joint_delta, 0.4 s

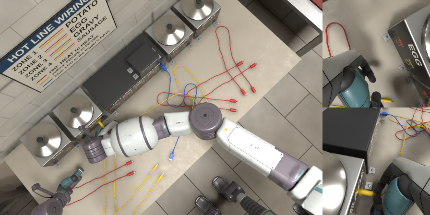R joints 91 0 -87 60 -130 96 -7, 831 127 35, 41 23 -88, -20 -92 -34, 0, tips 24 44 134, 27 68 136, 9 54 93. L joints 89 60 -84 84 -76 60 -76, 763 322 84, 8 -89 -45, -12 -46 88, 14, tips 24 -34 133, 26 -83 135, 8 -54 93. Torso joints 500. Base. Camera 539 7 1260, 13 -12 -98, -73 -68 -2

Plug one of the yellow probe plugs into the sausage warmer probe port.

R497496512488490501488501t501508497i502491495m500500499 L500500500499500500500499t500500500i499500500m500500500 B500500500
